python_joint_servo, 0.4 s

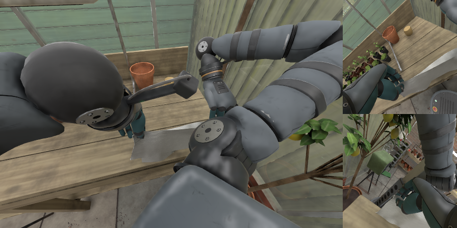R joints 46 133 -55 126 144 -112 -139, 75 -340 164, -15 13 -98, -73 65 20, 0, tips 16 45 122, 21 58 125, 4 58 124, -12 56 122, -28 57 109. L joints 123 -4 -81 108 96 -77 76, 240 -155 199, -12 11 -99, -73 66 16, 0, tips 17 -46 121, 21 -59 125, 4 -57 123, -12 -55 122, -28 -57 109. Torso joints 690. Camera 92 -68 467, 34 -55 -77, -85 -52 0
right.servo_j([0.808, 2.327, -0.966, 2.193, 2.518, -1.950, -2.423])
right.gripper.move(0.000)
right.move_thumb(0.016, 0.045, 0.122)
right.move_index(0.021, 0.058, 0.125)
right.move_middle(0.004, 0.058, 0.124)
right.move_ring(-0.012, 0.056, 0.122)
right.move_little(-0.028, 0.057, 0.109)
left.servo_j([2.152, -0.073, -1.413, 1.890, 1.682, -1.352, 1.323])
left.gripper.move(0.000)
left.move_thumb(0.017, -0.046, 0.121)
left.move_index(0.021, -0.059, 0.125)
left.move_middle(0.004, -0.057, 0.123)
left.move_ring(-0.012, -0.055, 0.122)
left.move_little(-0.028, -0.057, 0.109)
torso.move(0.690)

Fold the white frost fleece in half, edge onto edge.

right.servo_j([0.809, 2.330, -0.964, 2.194, 2.522, -1.954, -2.422])
right.move_thumb(0.017, 0.057, 0.117)
right.move_index(0.020, 0.048, 0.122)
right.move_middle(0.004, 0.055, 0.123)
right.move_ring(-0.012, 0.055, 0.122)
right.move_little(-0.028, 0.056, 0.109)
left.servo_j([2.174, -0.070, -1.423, 1.886, 1.704, -1.335, 1.316])
left.move_thumb(0.017, -0.054, 0.117)
left.move_index(0.021, -0.051, 0.122)
left.move_middle(0.004, -0.056, 0.123)
